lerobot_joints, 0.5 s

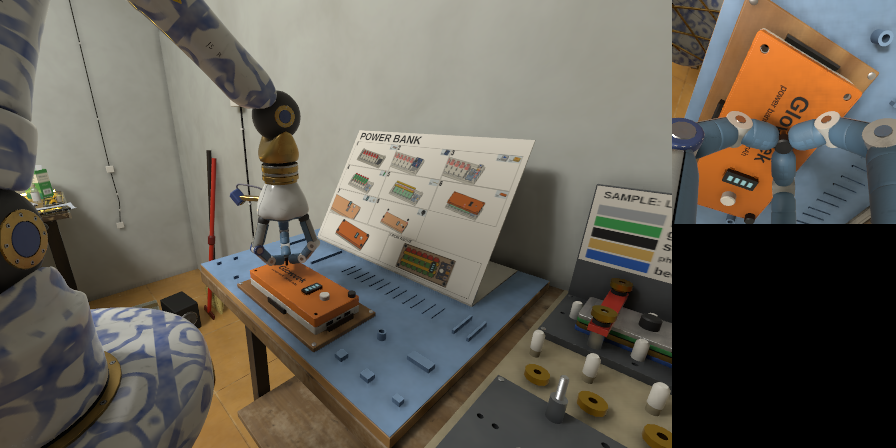R joints -68 24 -50 124 27 43 -10, 392 154 924, 1 0 -100, 98 17 1, 10, tips 0 -13 132, 11 6 132, -12 6 132. Torso joints 529. Base. Camera 197 -349 1184, 48 81 -33, 86 -51 -1
{"j1.pos": -68.4, "j2.pos": 24.0, "j3.pos": -50.5, "j4.pos": 124.0, "j5.pos": 27.4, "j6.pos": 43.1, "j7.pos": -10.1, "grip.pos": 7, "thumb_x.pos": 0.0, "thumb_y.pos": -13.1, "thumb_z.pos": 131.8, "index_x.pos": 10.8, "index_y.pos": 6.4, "index_z.pos": 131.9, "middle_x.pos": -11.6, "middle_y.pos": 6.3, "middle_z.pos": 131.6, "t1.pos": 529.4, "forward.pos": 0.0, "left.pos": 0.0, "turn_left.pos": 0.0}

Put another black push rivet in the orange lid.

{"j1.pos": -56.7, "j2.pos": 17.2, "j3.pos": -56.3, "j4.pos": 132.8, "j5.pos": 22.3, "j6.pos": 39.4, "j7.pos": -25.8, "grip.pos": 4, "thumb_x.pos": 0.0, "thumb_y.pos": -11.5, "thumb_z.pos": 130.9, "index_x.pos": 8.8, "index_y.pos": 4.4, "index_z.pos": 130.0, "middle_x.pos": -10.0, "middle_y.pos": 5.5, "middle_z.pos": 130.6, "t1.pos": 529.1, "forward.pos": 0.0, "left.pos": 0.2, "turn_left.pos": 0.0}
